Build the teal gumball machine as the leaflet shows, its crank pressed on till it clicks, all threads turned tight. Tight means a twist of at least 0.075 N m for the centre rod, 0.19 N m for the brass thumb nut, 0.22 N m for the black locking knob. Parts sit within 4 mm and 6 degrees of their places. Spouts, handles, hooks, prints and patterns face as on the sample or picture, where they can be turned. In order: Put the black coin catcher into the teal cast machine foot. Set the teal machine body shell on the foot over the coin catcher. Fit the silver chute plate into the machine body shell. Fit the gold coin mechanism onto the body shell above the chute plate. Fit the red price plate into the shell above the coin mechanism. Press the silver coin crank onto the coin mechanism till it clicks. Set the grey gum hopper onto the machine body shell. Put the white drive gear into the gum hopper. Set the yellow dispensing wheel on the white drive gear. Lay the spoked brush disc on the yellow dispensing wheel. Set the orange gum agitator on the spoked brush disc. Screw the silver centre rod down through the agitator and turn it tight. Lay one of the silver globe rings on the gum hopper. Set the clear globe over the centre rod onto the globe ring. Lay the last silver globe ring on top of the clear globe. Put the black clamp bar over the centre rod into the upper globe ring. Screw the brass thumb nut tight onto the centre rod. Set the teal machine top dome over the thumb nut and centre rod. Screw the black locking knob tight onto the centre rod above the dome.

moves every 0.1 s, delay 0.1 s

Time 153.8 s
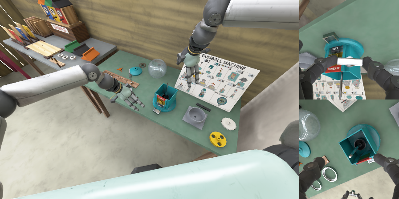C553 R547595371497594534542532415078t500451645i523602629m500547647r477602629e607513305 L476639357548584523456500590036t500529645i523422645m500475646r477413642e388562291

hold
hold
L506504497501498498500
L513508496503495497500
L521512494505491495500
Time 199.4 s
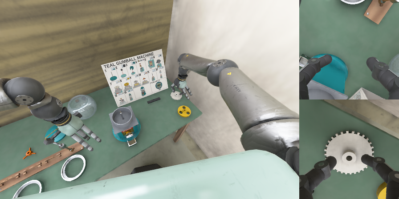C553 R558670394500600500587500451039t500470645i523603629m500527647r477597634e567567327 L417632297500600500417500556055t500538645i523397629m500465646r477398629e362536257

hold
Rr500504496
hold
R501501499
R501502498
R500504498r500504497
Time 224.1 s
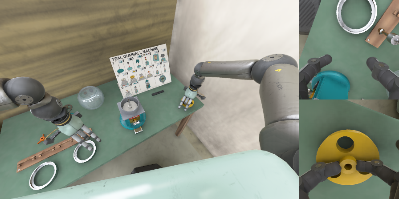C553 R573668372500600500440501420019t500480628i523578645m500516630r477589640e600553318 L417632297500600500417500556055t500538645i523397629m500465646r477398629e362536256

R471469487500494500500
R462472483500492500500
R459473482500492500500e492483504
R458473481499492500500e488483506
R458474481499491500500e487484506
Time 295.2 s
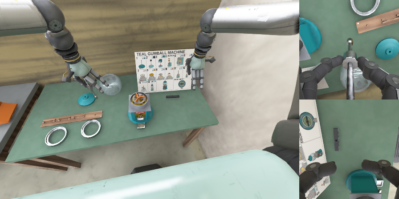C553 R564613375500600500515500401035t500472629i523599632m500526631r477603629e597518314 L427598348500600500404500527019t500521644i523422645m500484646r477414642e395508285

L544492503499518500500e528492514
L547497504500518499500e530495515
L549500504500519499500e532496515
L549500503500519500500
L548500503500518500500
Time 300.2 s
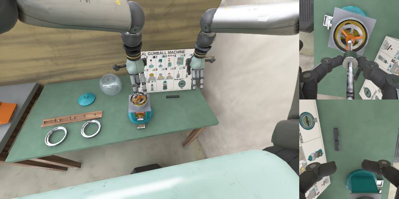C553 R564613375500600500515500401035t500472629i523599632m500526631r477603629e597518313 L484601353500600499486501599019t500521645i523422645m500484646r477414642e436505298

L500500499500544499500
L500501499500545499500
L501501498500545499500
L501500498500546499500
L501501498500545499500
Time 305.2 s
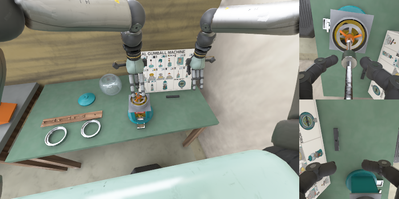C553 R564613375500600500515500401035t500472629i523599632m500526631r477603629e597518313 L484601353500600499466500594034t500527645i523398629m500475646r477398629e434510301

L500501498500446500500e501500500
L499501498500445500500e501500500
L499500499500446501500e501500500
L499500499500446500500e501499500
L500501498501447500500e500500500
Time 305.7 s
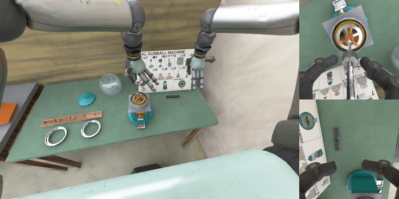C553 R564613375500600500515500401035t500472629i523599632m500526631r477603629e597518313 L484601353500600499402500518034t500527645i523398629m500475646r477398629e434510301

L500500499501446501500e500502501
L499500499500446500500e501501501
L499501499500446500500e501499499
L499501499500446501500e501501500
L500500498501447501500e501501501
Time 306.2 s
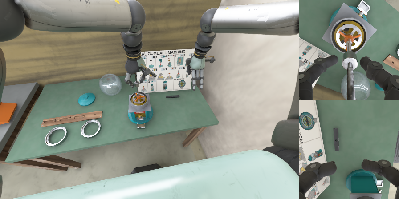C553 R564613375500600500515500401035t500472629i523599632m500526631r477603629e597518313 L484601353500600499434499425034t500527645i523398629m500475646r477398629e434510301

L500500498501446500500e498504502
L500500499501445500500
L499501499500449500500e499504502
L499501499500469500500
L500500499500489500500
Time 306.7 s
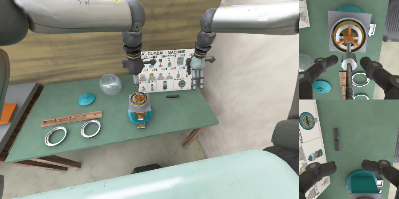C553 R564613375500600500515500401035t500472629i523599632m500526631r477603629e597518313 L484601353500600499516499401034t500527645i523398629m500475646r477398629e434512301

hold
hold
Lt500499500m500501500
L499500499t500496500m500505500
L498500500500501500500
L498500500500502500500t500496500m500505500
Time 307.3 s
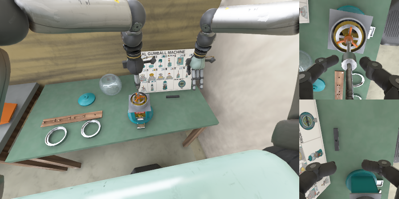C553 R564613375500600500515500401035t500472629i523599632m500526631r477603629e597518313 L484601353500600499517499401029t500524645i523398629m500478646r477398629e434512301

L499500499501503500500t500496500m500505500
L500500499501505500500t500496500m500505500
L500500499500507500500t500501500m500505500
L500501499500511500500t500501500m500505500
L499501499500518500500t500497499m500504498
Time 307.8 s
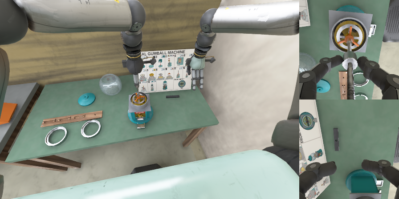C553 R564613375500600500515500401035t500472629i523599632m500526631r477603629e597518313 L484601354500600500505500400022t500523645i523398629m500483647r477398629e434511301

L499501498500530500500t500491497i500504504m500509496r500504504
L499501498500539499500t500487496i500506505m500515494r500506505
L499500498499544499500t500487496i500506505m500516494r500506505
L499500499499545500500i500506505r500506505
L499500499500546500500i500506505r500506505
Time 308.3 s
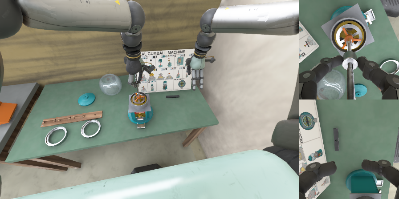C553 R564613375500600500515500401035t500472629i523599632m500526631r477603629e597518313 L484601353500600499438499422019t500521644i523404634m500484646r477403634e436507299

L499500499500546499500i500507505r500507505
L499501500500545499500r500506505
L499501500500545500500
L499500500500545500500i500505503r500504502
L499501500500544499500i500505503r500502501
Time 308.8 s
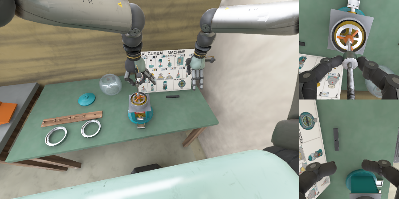C553 R564613375500600500515500401035t500472629i523599632m500526631r477603629e597518314 L484601353500600499400500497019t500520644i523411640m500484646r477412641e439503297

L498501500500545499500
L498501500500545500500i500504502m500517493
L499501500500546500500
L499501501500546499500
L499501500500544499500t500490497i500503501
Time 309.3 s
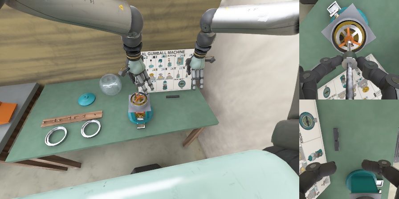C553 R564613375500600500515500401035t500472629i523599632m500526631r477603629e597518314 L484601353500600499433501575019t500520644i523417643m500483646r477416643e442498294

L499501500500544499500
L500501500500545500500i500503501
L500501500500545500500i500503501
L500501500500545499500
L499501500500545499500
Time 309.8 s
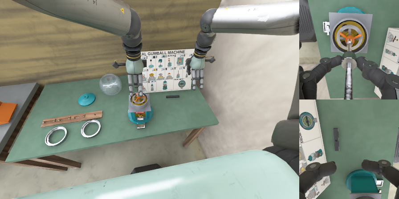C553 R564613375500600500515500401035t500472629i523599632m500526631r477603629e597518314 L484601353500600499512501599019t500519644i523422645m500483646r477416643e447494291

L499501500500546499500
L500501500500546499500
L500501499500545499500
L500501499500545499500
L500501499500545499500
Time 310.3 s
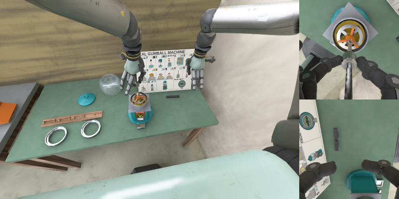C553 R564613375500600500515500401035t500472629i523599632m500526631r477603629e597518314 L484601353500600499583501555019t500520645i523422645m500483646r477416643e452491288

L499501499500546499500
L499501499500545500500
L500501499500545500500
L500501499500545499500
L499501499500546499500
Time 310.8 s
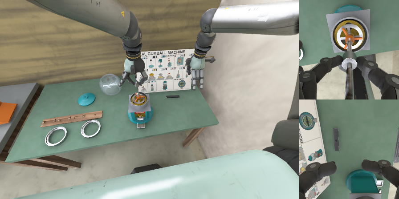C553 R564613375500600500515500401035t500472629i523599632m500526631r477603629e597518313 L484601353500600499596500473019t500520645i523422645m500483646r477416643e452491288

L499501499500546499500
L499501499499545500500
L499501499499545500500
L499501499500546499500
L499501499500534499500
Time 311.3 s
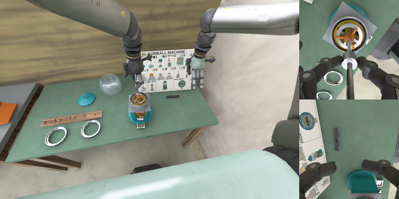C553 R564613375500600500515500401035t500472629i523599632m500526631r477603629e597518313 L484601353500600499541499409019t500520645i523422645m500483646r477416643e452492288

L499501499500516500500
L499501499500504500500
hold
hold
L499501499500498500500t500495498m500509497r500498499e495503503
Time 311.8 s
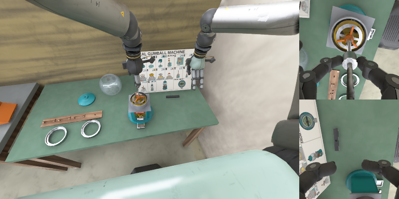C553 R564613375500600500515500401035t500472629i523599632m500526631r477603629e597518313 L484601354500600499527499404019t500520645i523422645m500483646r477416643e452492288

L499501499500495500500t500499500m500501500r500499500e492504505
L499501499500491500500t500501500m500499500e491505505
L499501498500487500500
L499501498501479500500t500501500m500499500r500501500e490507507
L499501499501470501500t500501500i500498499m500499500r500499500e487510509
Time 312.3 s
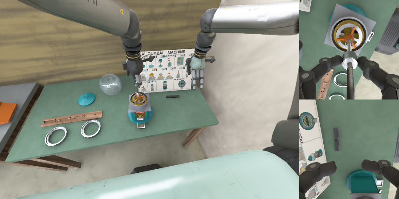C553 R564613375500600500515500401035t500472629i523599632m500526631r477603629e597518313 L484601353500600499548499412023t500522645i523422645m500481647r477416643e447494290

L500501499500460501500t500505500i500494497m500494500r500497498e483516513
L500500499500450500500t500507500i500487493m500493500r500489493
L500500499501447500500t500505500i500486492m500495500r500486490
L500500499501447501500t500502500i500487492r500487490
L500500499500446501500i500489492m500499500r500491493
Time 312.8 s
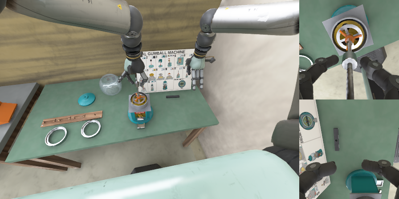C553 R564613375500600500515500401035t500472629i523599632m500526631r477603629e597518313 L484601353500600500599500485035t500528645i523408637m500475647r477404635e439501296

L500501499500447500500i500491493r500493494
L500501499500447500500i500493494
L500500499500447501500
L500500499500445501500i500497498e497510505
L500501499501446501500
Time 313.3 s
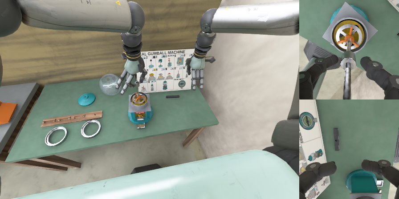C553 R564613375500600500515500401035t500472629i523599632m500526631r477603629e597518313 L484601353500600499564501577035t500527645i523398629m500475647r477398630e435508300

L499501499501445501500e498507503
L499501498500446500500e499504502
L500500498500447500500e500501501
L500500499500446501500e501502501
L500500499500446501500e502500500
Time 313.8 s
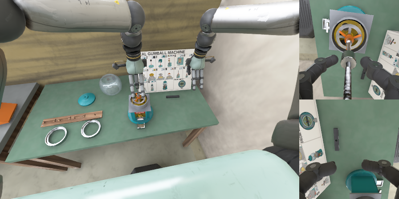C553 R564613375500600500515500401035t500472629i523599632m500526631r477603629e597518313 L484602353500600499466501594035t500527645i523397629m500475647r477398629e434511301

L500500499501446501500e500501500
L499500499501445501500e500500500
L499501498500445500500e501499499
L499501498500446500500e500501500
L500500499500446500500e500501500
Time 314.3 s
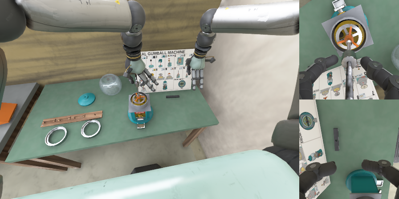C553 R564613375500600500515500401035t500472629i523599632m500526631r477603629e597518313 L484601353500600499402500518035t500527645i523397629m500475647r477398629e434510301

L500500499501447500500e500501501
L499500499501447501500e500501501
L499501499500446501500e501500500
L499501499500445500500e501500500
L500500499501445500500e500500500
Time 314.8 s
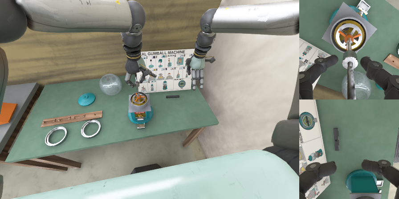C553 R564613375500600500515500401035t500472629i523599632m500526631r477603629e597518313 L484601354500600499434499425035t500527645i523397629m500475647r477398629e434510301

L500500498501447500500
L499500498500446500500e499504502
L499501499500449500500
L500500499500468501500
L499501499500489500500
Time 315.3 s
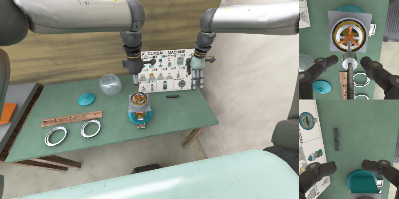C553 R564613375500600500515500401035t500472629i523599632m500526631r477603629e597518313 L484601353500600499516499401035t500527645i523397629m500475647r477398629e433513302

Le501497499
hold
hold
Lt500498500m500502500
L500501499500501500500t500494500m500505500
hold
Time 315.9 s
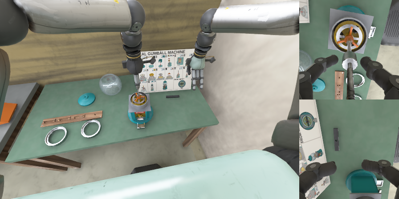C553 R564613375500600500515500401035t500472629i523599632m500526631r477603629e597518313 L484601353500600499517499402034t500527645i523397629m500475647r477398629e433512301

L500500498500502500500t500494500m500505500
L500500499500503500500t500494500m500505500
L500500499500504500500t500494500m500505500
L500500499501506500500t500499500m500505500
L499501499501512500500t500497499m500503499
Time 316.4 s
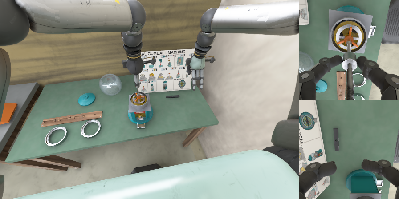C553 R564613375500600500515500401035t500472629i523599632m500526631r477603629e597518313 L484601353500600499512499401021t500521646i523397629m500482647r477398629e434512301

L499501499500518500500t500492497i500502502m500510496r500502501
L500501499499529500500t500487495i500505505m500515493r500505504
L499501499500539499500t500486495i500508506m500517493r500508507
L499500499500545499500i500507506r500507505
L499500499500545500500i500506505r500505504
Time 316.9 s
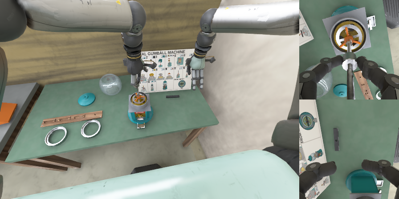C553 R564613375500600500515500401035t500472629i523599632m500526631r477603629e597518313 L484601353500600499460499409019t500520645i523403634m500484646r477405636e435509300

L499500500500545500500i500507505r500504503
L499500500500545499500r500506504
L499500500500544499500r500503502
L499500501500546499500i500504503
L499500501500546500500i500505503r500501500
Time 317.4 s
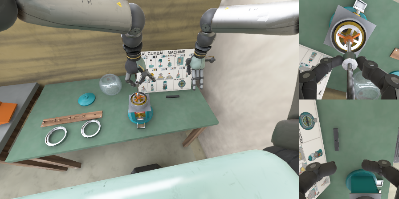C553 R564613375500600500515500401035t500472629i523599632m500526631r477603629e597518314 L484601353500600499404500471019t500520645i523411640m500483646r477412641e438504298

L500500501500545500500
L500501501500545499500i500501500r500502501
L500501501500545499500i500501500r500504502
L500500500500546499500i500502501r500505503
L500500500500545499500
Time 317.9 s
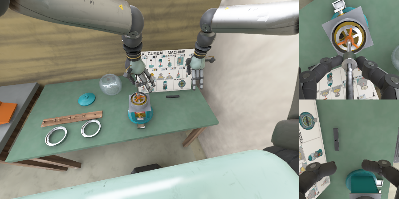C553 R564613375500600500515500401035t500472629i523599632m500526631r477603629e597518314 L484601353499600499416500554019t500519645i523416642m500483646r477415642e442499295

L501501500500545499500i500504502m500517493r500504502
L501501500500545499500
L501500499500546499500
L501500499500545499500
L501501499500545499500i500502501m500518493r500501500
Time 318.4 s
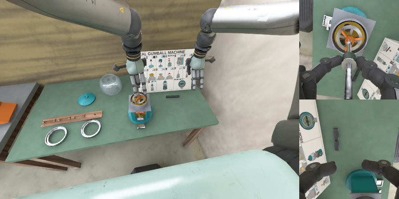C553 R564613375500600500515500401035t500472629i523599632m500526631r477603629e597518313 L484601353500600499487501599019t500519645i523420644m500483646r477420645e446495291

L501501499500545499500
L501501498500545499500
L501501498500545499500r500502500
L501501498499545500500
L501501498500546500500
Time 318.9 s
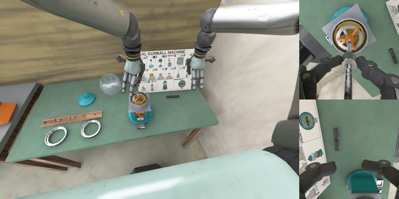C553 R564613375500600500515500401035t500472629i523599632m500526631r477603629e597518313 L484601353500600499567500575019t500519645i523421645m500483646r477422645e452492288

L501501498500545499500
L500501497499546499500
L500501497499545499500
L500501497499545499500
L500501497500545500500
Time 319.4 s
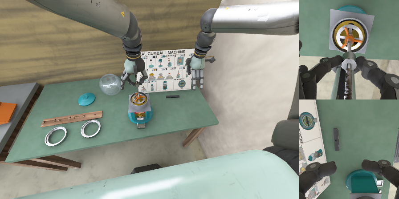C553 R564613375500600500515500401035t500472629i523599632m500526631r477603629e597518313 L484601353500600499600500498019t500519645i523421645m500483646r477423645e452491288

L499501497500546500500
L499501497499546499500
L499501497499545499500
L499501498500545499500
L498501498500545500500
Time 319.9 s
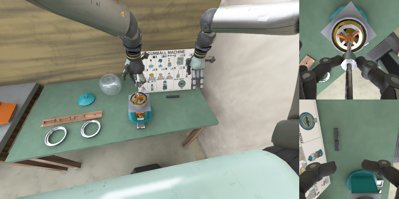C553 R564613375500600500515500401035t500472629i523599632m500526631r477603629e597518313 L484602353500600499563500422019t500519645i523421645m500483646r477423645e452491287

L498501498499535500500
L498501498499517500500
hold
hold
L498501498500497500500t500491497m500514495e494503504
